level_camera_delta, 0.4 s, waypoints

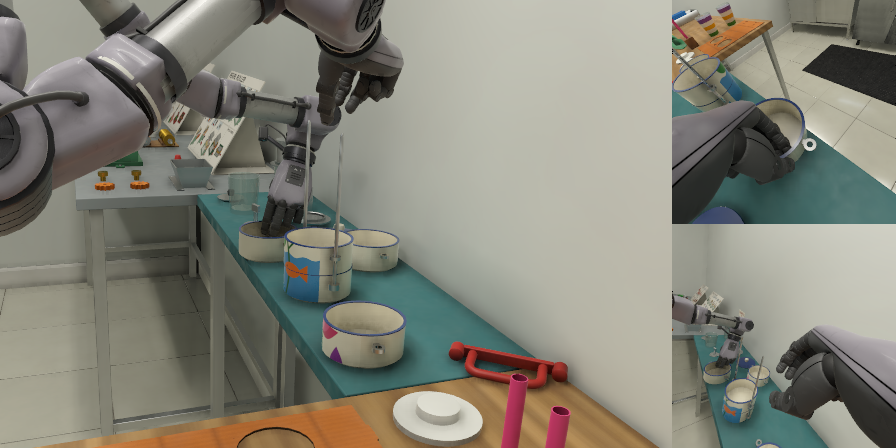R 6 88 805, -17 85 50, 48 -37 79, 25, tips 15 27 124, 22 67 125, 5 67 125, -11 40 66, -27 37 59. L -111 378 1247, -26 94 20, 3 -20 98, 0, tips 15 -40 124, 21 -54 125, 5 -54 124, -11 -40 63, -27 -37 57. Base. Camera 414, 1 28 96, 100 -5 0

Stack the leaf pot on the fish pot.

R500500500500500500501t500500500i500500500m500500500r500500500l499500500 L491498499500479500500t501486495i499507497m500505498r500500496l500500498 B500500500
